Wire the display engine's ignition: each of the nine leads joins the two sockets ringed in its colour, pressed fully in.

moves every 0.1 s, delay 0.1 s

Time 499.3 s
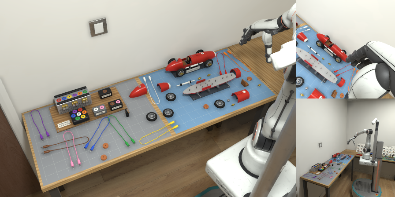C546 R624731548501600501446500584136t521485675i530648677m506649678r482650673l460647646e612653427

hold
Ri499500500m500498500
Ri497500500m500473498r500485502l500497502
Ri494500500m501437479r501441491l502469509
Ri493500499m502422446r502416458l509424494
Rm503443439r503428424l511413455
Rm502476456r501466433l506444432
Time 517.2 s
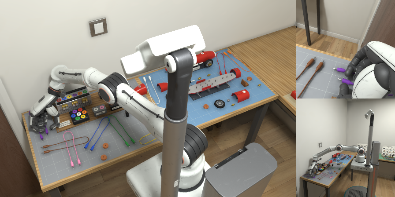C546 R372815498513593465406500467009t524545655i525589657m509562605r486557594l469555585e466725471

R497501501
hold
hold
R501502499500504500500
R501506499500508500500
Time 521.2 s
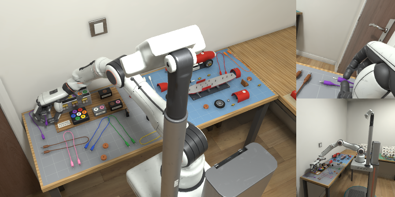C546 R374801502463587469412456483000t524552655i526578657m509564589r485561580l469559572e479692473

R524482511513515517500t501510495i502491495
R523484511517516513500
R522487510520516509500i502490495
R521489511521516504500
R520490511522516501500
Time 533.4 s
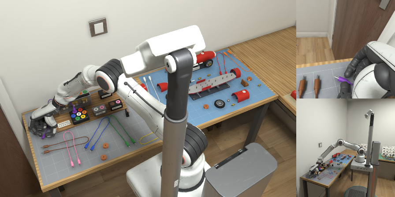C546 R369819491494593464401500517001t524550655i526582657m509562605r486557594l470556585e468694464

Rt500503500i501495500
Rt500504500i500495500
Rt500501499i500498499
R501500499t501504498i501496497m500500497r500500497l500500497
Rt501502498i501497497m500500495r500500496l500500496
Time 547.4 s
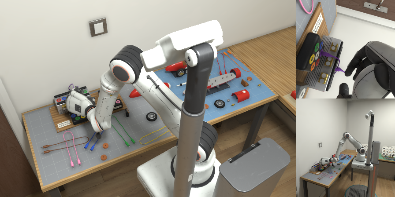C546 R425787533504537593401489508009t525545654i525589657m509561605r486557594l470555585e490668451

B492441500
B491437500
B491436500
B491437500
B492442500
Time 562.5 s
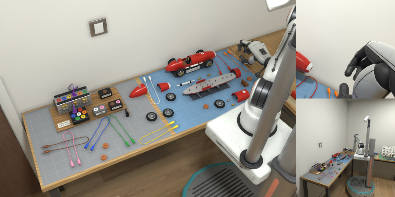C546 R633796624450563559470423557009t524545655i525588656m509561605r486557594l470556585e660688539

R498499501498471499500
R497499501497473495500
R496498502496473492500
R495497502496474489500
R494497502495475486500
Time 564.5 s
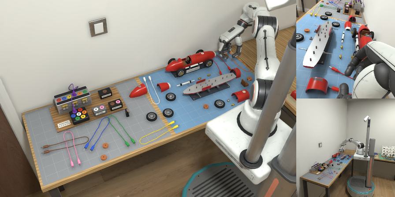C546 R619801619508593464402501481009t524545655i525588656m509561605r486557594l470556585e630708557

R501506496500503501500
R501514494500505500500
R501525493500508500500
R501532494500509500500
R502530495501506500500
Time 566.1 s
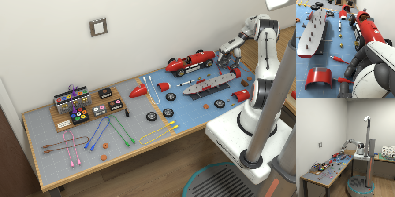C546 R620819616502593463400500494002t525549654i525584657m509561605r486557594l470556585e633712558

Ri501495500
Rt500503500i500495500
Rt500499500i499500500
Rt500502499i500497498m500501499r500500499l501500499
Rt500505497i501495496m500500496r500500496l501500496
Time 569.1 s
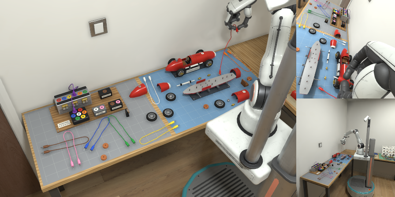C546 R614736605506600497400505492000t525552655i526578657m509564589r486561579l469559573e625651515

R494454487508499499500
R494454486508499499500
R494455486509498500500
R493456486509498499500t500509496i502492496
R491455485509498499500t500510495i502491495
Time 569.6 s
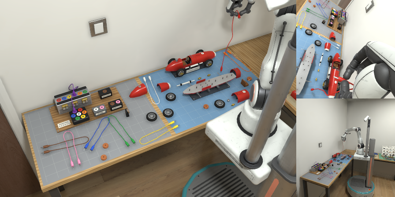C546 R611713600507599514401508490000t525552655i526578657m509564589r486561579l469559573e621643496

R487458483509498499500t500509495
R484461481509497499500t500510495
R480465478508495500500t500507497i501493497l500500499
R476469475507494500500t500508496i501493496
R472474473506493500500i501492495
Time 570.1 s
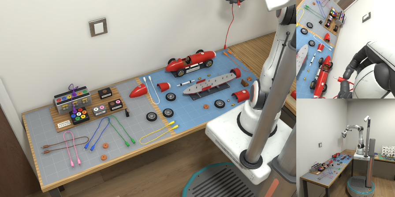C546 R602691590507595531402512486000t525552655i526578657m509564589r486561579l468560572e617639477

R469480472505492501500t501510495i502491494l501500500
R467487472503491501500i502491495
R465492472501490501500
R465497472500490501500
R464500472500489501500
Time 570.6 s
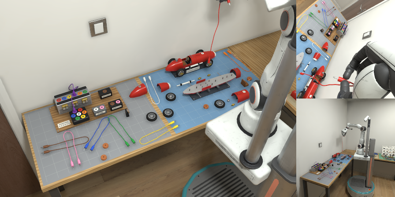C546 R584683575501592540405514471000t525552655i527578657m509564589r486561579l469560572e617640463

R464501472499488502500
R464502473499488502500
R464503473499487501500
R464502472499487501500
R463502472498487502500
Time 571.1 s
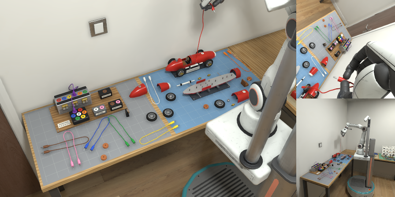C546 R563684560492591540414514451000t525552655i527578657m509564589r486561579l469560572e621640458

R463502473498486502500
R463502473499486502500
R464502473499486501500
R464501473498486501500
R463502473498486501500
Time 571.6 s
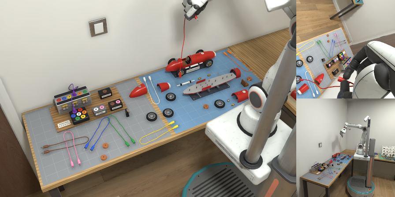C546 R543684544482591536429514431000t525552655i527578657m509564589r486561579l469560572e624640460

R463503473498486501500
R463502473498486502500
R463501473498487502500
R463502474498487501500
R463502474498487501500
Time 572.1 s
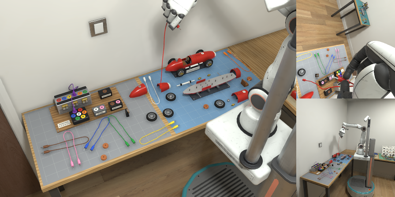C546 R522685529474592529448512415000t525552655i527578657m509564589r486561579l469560572e621639468

R463502473498487501500
R463502473498488501500
R463502474499488501500
R463502474499488502500
R463502473499489502500
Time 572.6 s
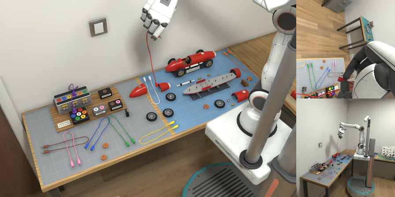C546 R502686514468592521470511405000t525552655i527578657m509564589r486561579l469560572e610639476

R464502473499490502500
R464503473499490502500
R464506474499490502500
R465510475499491501500
R467515475498492500500
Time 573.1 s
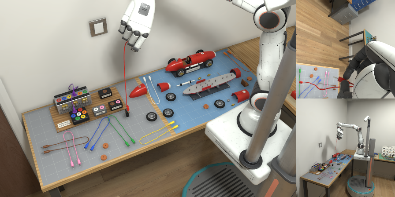C546 R481689498463592514488511401000t525552655i527578657m509564589r486561579l469560572e594642481

R471518478498493499500
R482513487
R495504496499499501500
hold
Rt500508496i501492496
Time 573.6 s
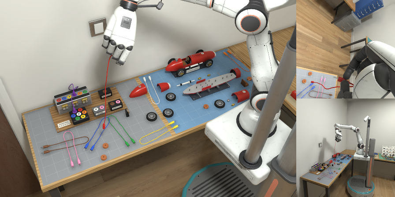C546 R470695490464593510496509400000t525552655i527578657m509564589r486561579l469560572e586645483

Rt500505497i500495497
Rt500504498i500496498
R502500501i501496498
R502500502
hold
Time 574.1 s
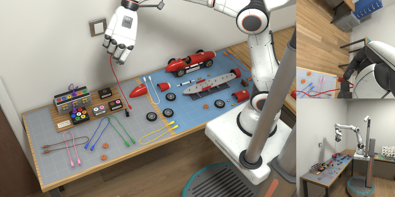C546 R471695491463593509496509400000t525552655i526578657m509564589r486561579l469560572e587645483

hold
hold
R493515494499498498500
R486532490498497495500
R486543493497497493500t501505497i501495497
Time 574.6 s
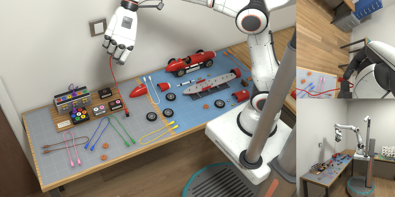C546 R469699489465593508498508400000t525552655i526578657m509564589r486561579l469560572e581647484

R492544499497499493500t500504498i500496498
R493542505497500493500t501505497i501495497
R489541509496500495500t500507497i501494497
R485538514492502501500t500506498i501495498
R484534517487503508500t500505498i501496498
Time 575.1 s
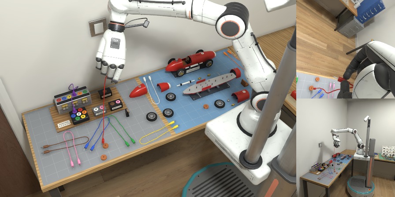C546 R462724490477597500500500400000t525552654i526578657m509564589r486561579l469560572e568656490

R483530519483505514500t501506497i501495497
R481530521481508518500t501507496i501493496
R479527521483512521500t501508496
R477526521486515522500t501509496i502492496
R475524522490517522500t501510495i502491495
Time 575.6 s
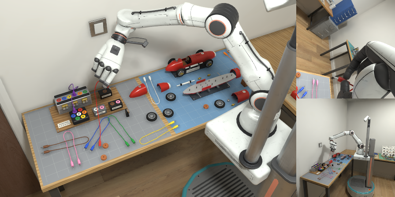C546 R448740500448582477491468406000t525552655i526578657m509564589r486561579l469560572e565661501

R473525522494519522500
R472525522498520520500
R472524520502520518500
R470523519506521515500
R470524518509521512500
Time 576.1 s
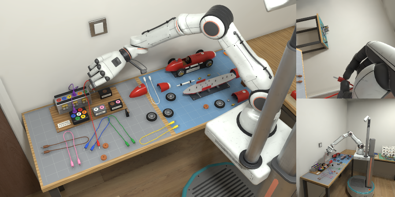C546 R430753512418556496474455414000t525552655i526578657m509564589r486561579l469560572e560667504

R471525517511520510500
R471526517513520508500
R471528516515520505500
R473529514516518502500
R479533510515517499500
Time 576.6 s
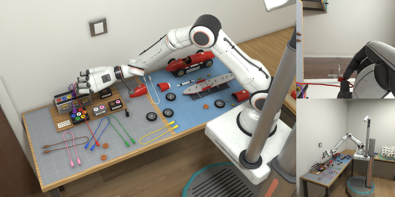C546 R413768524416541537449468420000t525552655i526578657m509564589r486561579l469560572e549677500

R486537505514515496500
R494534500513512494500
R499527497510509494500
R502514497505505496500
hold
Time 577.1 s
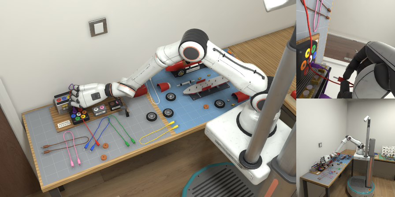C546 R407786528431537562431490429000t525552655i526578657m509564589r486561579l469560572e542685493

R501497499
Rt500507497i501494497
Rt500504498i500496498
hold
hold
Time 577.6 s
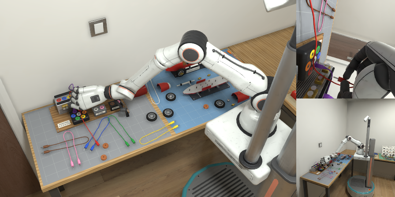C546 R407786528431537563430491429000t525552655i526578657m509564589r486561579l469560572e542685493

R502497499
hold
hold
hold
R501505500502500500500
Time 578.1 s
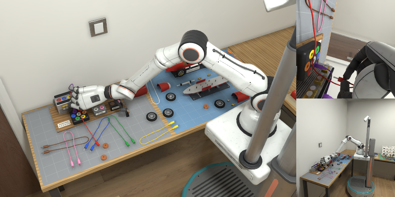C546 R408785527431537563430491429000t525552655i526578657m509564589r486561579l469560572e542685493

R502513500503500499500
R503523500504500498500t500505498
R503528500504500499500
R502525499502500499500
R502517499
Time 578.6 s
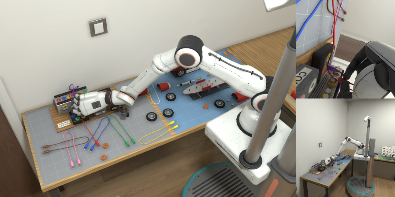C546 R408798528432535565430497429000t525552655i526578657m509564589r486561579l469560572e538692493

R501508500
R502507500
R501504500
R502503500
hold
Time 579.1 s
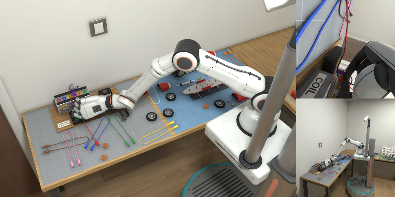C546 R408801528432535565430497429000t524552655i526578657m509564589r486561579l469560572e537695494

R501500500
hold
Ri501495497
Rt501508496i502492496m500500501r500500501l501499501
R502501500t502514493i503487492m500500502r500499502l501499502
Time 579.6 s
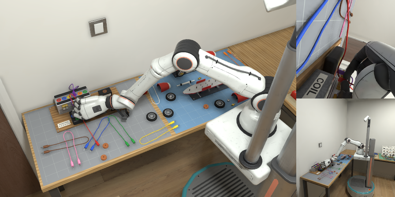C546 R408802528432535565430497429000t524552654i526578657m509564589r486561580l469559572e537696494

R502502500t503521489i504480488
R501502500t503524486i504477485m499500500r499500500
R501502500m500500499l500501499
R501502500t504525486i505476484r500501498
R502503500
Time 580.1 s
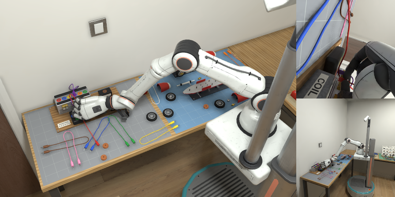C546 R408802528432535565430497429000t524553654i526578657m509564590r485561580l469559573e537696494

Rm500500499
hold
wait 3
R501504500499500501500
R502506499498500502500
R502508499
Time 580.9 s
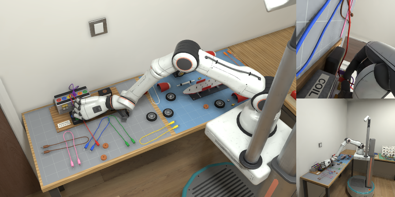C546 R408803528432535564430495429000t523553654i526578657m509564589r486561580l468560572e536697494

R502508500499500502500
R502510500498500502500
R503512499
R503513499499500500500
R503514499499500500500
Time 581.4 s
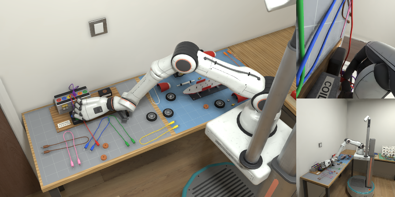C546 R408804528431534564430491429000t521553654i526578657m509564589r486561579l468560572e536700495

R502512499
R502511499
hold
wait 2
R502505500t507522488i505478486m500500501r500500501l501499501
R502500500t505510494i502491493m500499507r500497504l500500503
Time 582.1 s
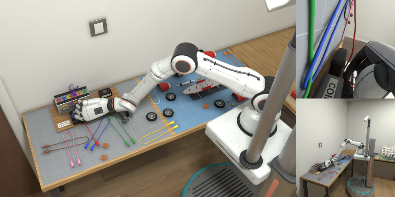C546 R408805528431534563431491429000t521553654i526578657m509564589r486561580l469559572e536700495

R501498500t504497500i500505498m500498514r500496510l502496507
Rt503491501i499511499m500500510r500497512l501497510
Rt503490501i499512500m500500505
R501497499i499508501m499500503l500500505
Rt500498500i499502501m499500503r500500502
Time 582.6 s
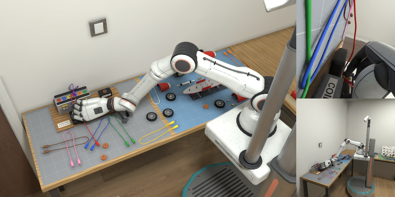C546 R408805528431535563430491429010t525545655i525589656m509562601r486557592l469556583e536699495

Rm500500503
Ri500499500m500500503
Rt500501500m500500502
hold
Ri500499500
R502497500
R504490498
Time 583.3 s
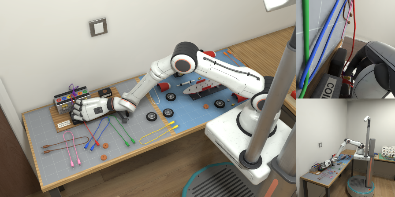C546 R408805528431535563430491429010t525544655i525589657m509562605r486557594l469556584e536699495

R507482495499500501500
R515477485496499501500
R523479478491498500500
R522483481483495500500
R516488487476493499500
